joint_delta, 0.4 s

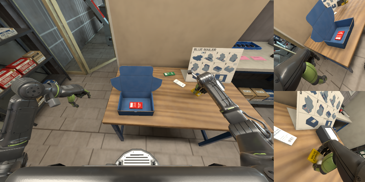R joints 38 44 -31 77 18 -84 70, 556 -472 72, 0 -1 -100, 52 -85 0, 40, tips 16 18 124, 21 73 125, 4 73 125, -13 73 121, -28 68 109. L joints 8 46 12 126 67 -93 -9, 390 305 190, 1 1 -100, -82 57 0, 40, tips 15 -9 124, 15 -84 126, 6 -44 74, -10 -40 66, -22 -39 60. Torso joints 459. Base. Head 0 50. Camera 100 0 624, 64 0 -77, 0 -100 0

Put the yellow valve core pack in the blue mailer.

R447527490738530397516485t499521495i500488497m500493498r500498500l500500500 L502501499500501499501499t500500500i500500499m500501500r500500500l500500500 T499 B500500500
